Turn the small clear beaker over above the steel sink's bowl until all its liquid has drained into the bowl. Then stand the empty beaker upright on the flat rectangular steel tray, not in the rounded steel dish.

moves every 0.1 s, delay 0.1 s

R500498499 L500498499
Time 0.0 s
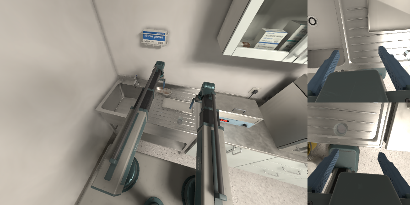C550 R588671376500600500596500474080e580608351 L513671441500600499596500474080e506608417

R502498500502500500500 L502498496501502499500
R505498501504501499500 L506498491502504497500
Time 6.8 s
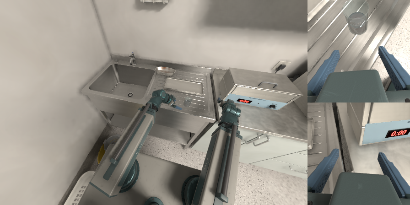C550 R632639372548550573584500445080e588607305 L547653373564572526537500407080e497607335

L500500500
hold
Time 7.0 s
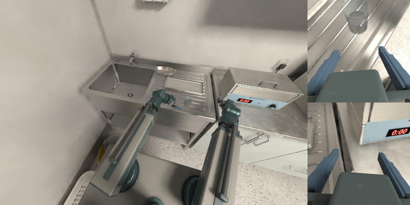C550 R632639372547550572584500445080e588608305 L547653373564572526537500407080e497608335

hold
L500499499
L505500499500498500500
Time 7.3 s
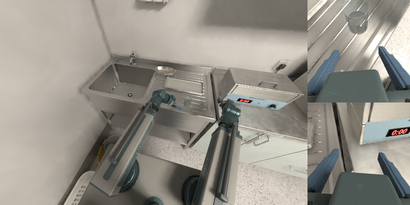C550 R632639372547550572584500445080e588608305 L548653373564573526537500407080e497608335

L511500500500495501500
L519502502500492501500
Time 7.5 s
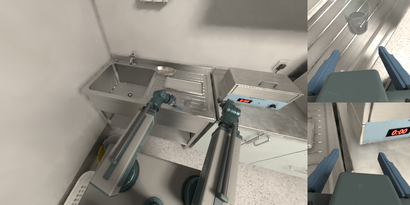C550 R632639372547550572584500445080e588608305 L548654373563573526538500408080e498608335

L525503505499489502500
L528503508498488502500
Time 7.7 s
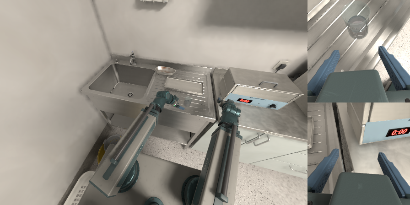C550 R632639372548550573584500445080e588608305 L553654374560574531545500411080e502608334

L529502510498487502500
L527502512498487503500
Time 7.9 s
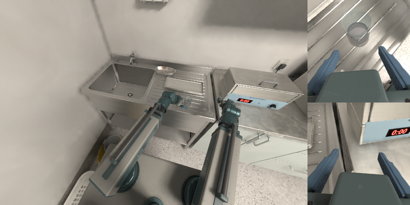C550 R632639372548550573584500445080e588608305 L559655376556575535553500415080e508608334

L524502513499487503500
L519502514498489502500
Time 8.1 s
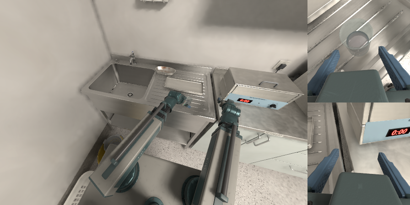C550 R632639372548550573584500445080e588608305 L565656379551577539561500421080e516608335

L515501512498491501500
L510501510499493501500
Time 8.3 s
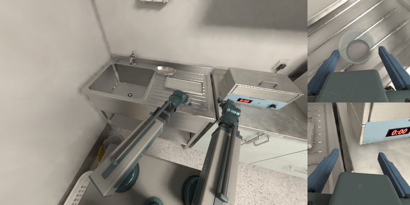C550 R632639372548550572584500445080e588608305 L569657382547578542567500425080e522608336

L507500507500495501500
hold
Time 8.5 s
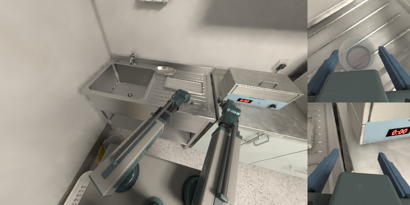C550 R632639372548550572584500445080e588608305 L571657384544578544570500429080e526608338

L501499501500499500500
hold
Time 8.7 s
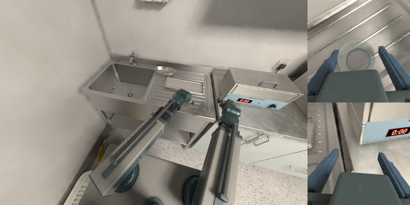C550 R632639372547550572584500445080e588608305 L572657384543579544571500430080e528608338

L499499499500500500496
hold
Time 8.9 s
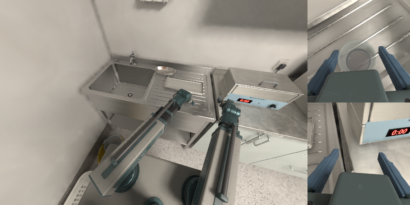C550 R632639372547550572584500445080e588608305 L572657385543579544571500430080e528608338

hold
hold
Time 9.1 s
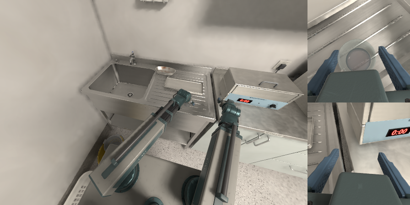C550 R632639372547550572584500445080e588608305 L572657384543579544571500430080e528608338

hold
L499498500500500500496
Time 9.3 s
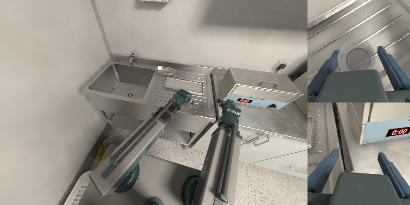C550 R632639372547550572584500445080e588608305 L571657384543579544571500430076e528608338

hold
L500499499500500500496
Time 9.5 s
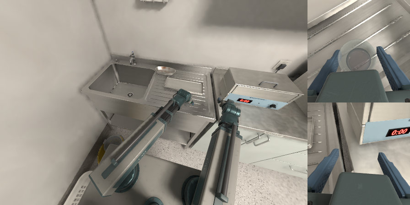C550 R632639372547550572584500445080e588608305 L571657385543579544571500430072e528608338

L500499499
L500499499500500500496
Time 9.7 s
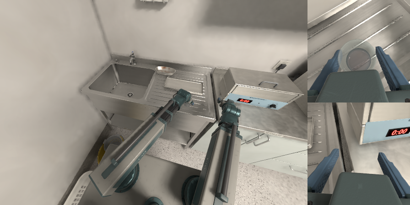C550 R632639372547550572584500445080e588608305 L572657384543579544571500430068e528608338

L499498500
L499498500500500500496
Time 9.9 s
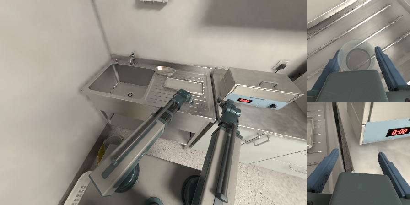C550 R632639372547550572584500445080e588608305 L572657385543579544571500430064e528608338

hold
L499499499500500500496
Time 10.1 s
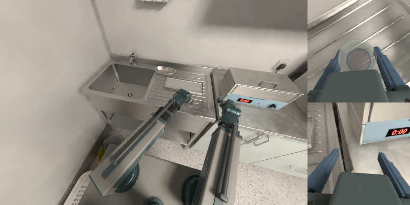C550 R632639372547550572584500445080e588608305 L572657385543579544571500430060e528608338

hold
L499499499500500500496
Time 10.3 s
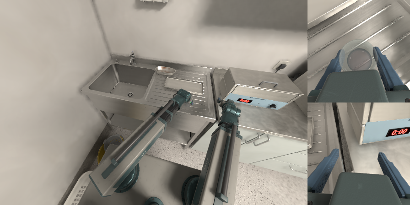C550 R632639372547550572584500445080e588608305 L572657385543579544571500430057e528608338

hold
L500499499500500500496
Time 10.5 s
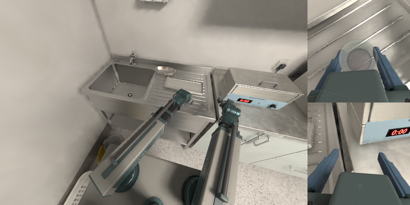C550 R632639372547550572584500445080e588608305 L571657385543579544571501430057e528608338

hold
hold
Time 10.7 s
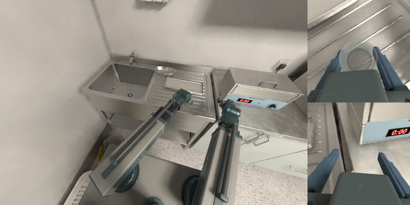C550 R632639372547550572584500445080e588608305 L572657385543579544571501430057e528608338

R500497499 L499496499
R500490499e500491500 L499490499e499491500
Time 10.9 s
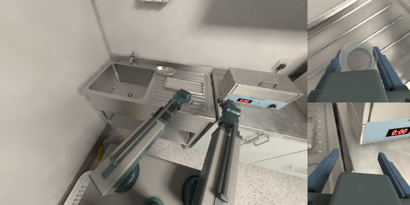C550 R632639372547550572584500445080e588608305 L572657385543579544571501430057e528608338

R499481499e500483500 L499481500e499483500
R499473499e499478499 L500474499e499478499
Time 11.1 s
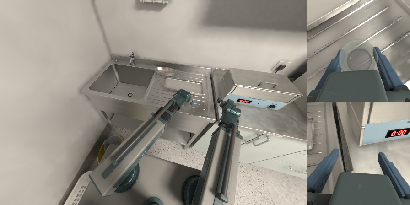C550 R632639372548550572584500445080e588609305 L571657385543579544571500430057e528609338

R499471500e499476499 L500470499e498476498
R499472500e499477499 L499471499e498477498
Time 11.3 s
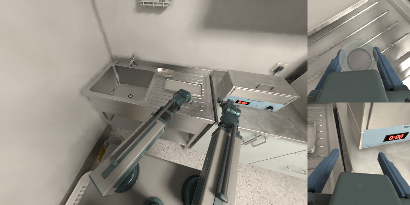C550 R632639372548549573584500445080e588609305 L572657385543578544571500430057e528609338

R499476499e500477501 L499475499e500477501
R499484499e501483501 L499484499e501483502
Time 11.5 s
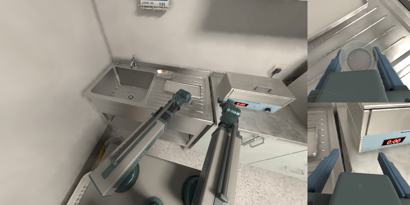C550 R632639372548549573584500445080e588609305 L571657385544578545571501430057e528609338

hold
hold
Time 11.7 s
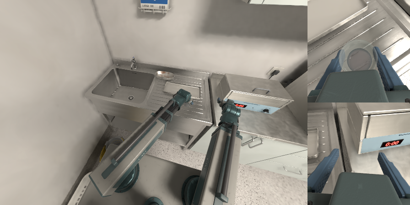C550 R632639372547550572584500445080e588608305 L572657384543579544571500430057e528608338

hold
hold
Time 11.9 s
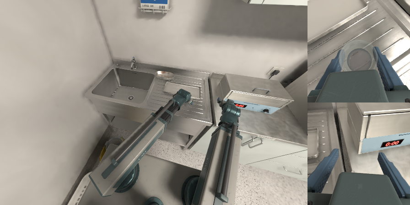C550 R632639372547550572584500445080e588608305 L571657384543579544571500430057e528608338

L491498504
L481498510
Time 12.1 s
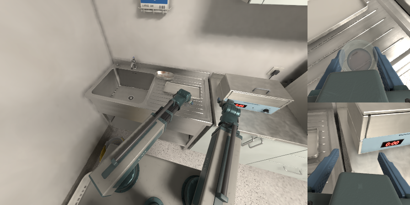C550 R632639372547550573584500445080e588608305 L571657385543579544571500430057e528608338

L469498516500498499500
L460498521500496500500
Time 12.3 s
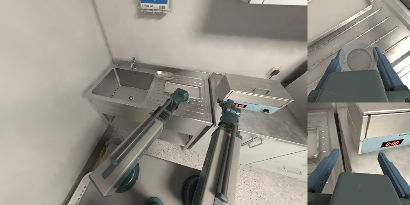C550 R632639372547550573584500445080e588608305 L568657387543579544571501430057e525608340

L450499527500494500500
L444499530500491500500
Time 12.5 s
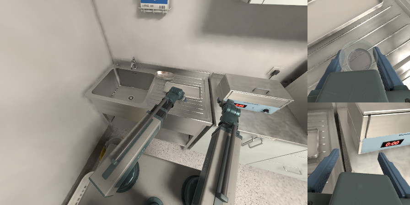C550 R632639372547550573584500445080e588608305 L558657392542578546573500432057e519608342

L442499531500488500500
L441499531500484501500
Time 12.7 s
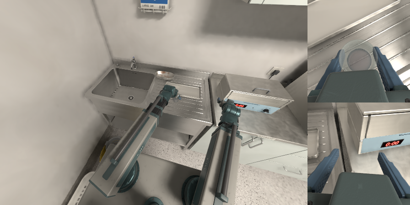C550 R632639372547550573584500445080e588608305 L546657399539579548578499437057e511608346

L442499532500481501500
L442498532500479500500
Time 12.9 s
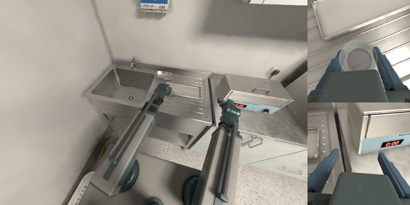C550 R632639372547550573584500445080e588608305 L534657405533579552585500447057e504608350

L441498533500477500500
L440498533500477500500
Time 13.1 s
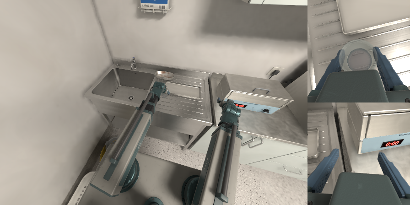C550 R632639372547550573584500445080e588608305 L522657412525579556592499460057e499608353

L441498533500477501500
L441499532500477501500
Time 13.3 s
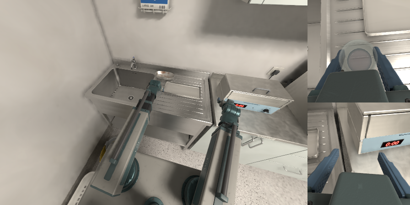C550 R632639372547550573584500445080e588608305 L510657420515579560597499476057e494608357

L442503531497476501500
L443507530494477500500
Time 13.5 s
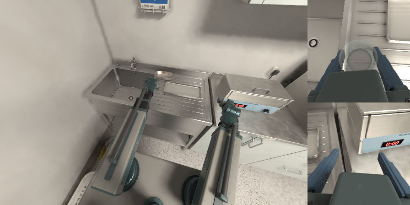C550 R632639372547550573584500445080e588608305 L498658426505579561600500492057e489608363

L448511527490478499500
L453514523487479498500
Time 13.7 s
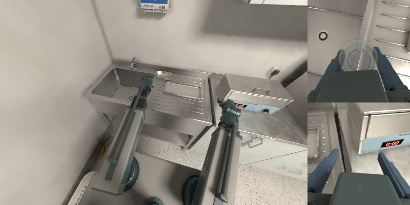C550 R632639372547550573584500445080e588608305 L486660433496582557600499509057e485608371

L462516518484481497500
L469515513483483496500
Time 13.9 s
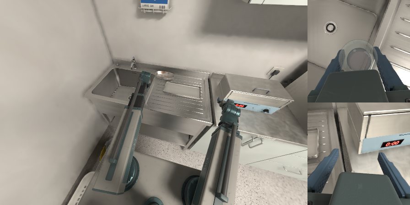C550 R632639372547550573584500445080e588608305 L477663437489588547597499523057e481608381

L476514510482483494500
L480512508482483492500
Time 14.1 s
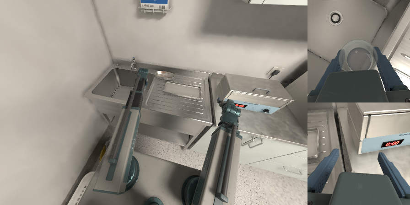C550 R632639372547550573584500445080e588608305 L471666440487593534594500535057e477608392

L485509508483484491500
L488506506484484490500
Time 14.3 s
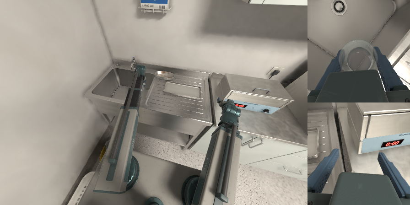C550 R632639372547550572584500445080e588608305 L467669442490597520589500546057e473608402

L492503505484484490500
L496500504484484489500
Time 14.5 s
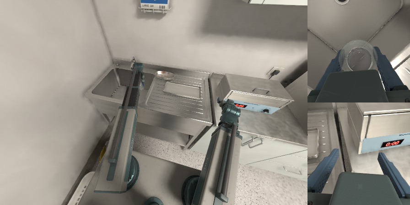C550 R632639372547550573584500445080e588608305 L465670443495600508583499556057e468608411

L500497503485484487500
L503494502486483486500
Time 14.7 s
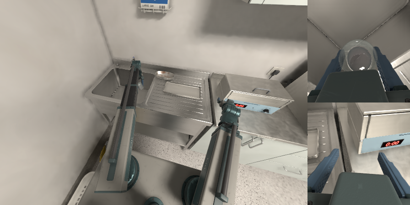C550 R632639372547550572584500445080e588608305 L465671444503600497575500566057e464608420

L504491502488484486500
L506489502489484485500
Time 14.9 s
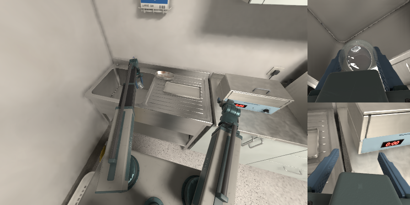C550 R632639372548550573584500445080e588608305 L466670445514598488567500574057e459608426

L506486502489484484500
L506483503490484484500
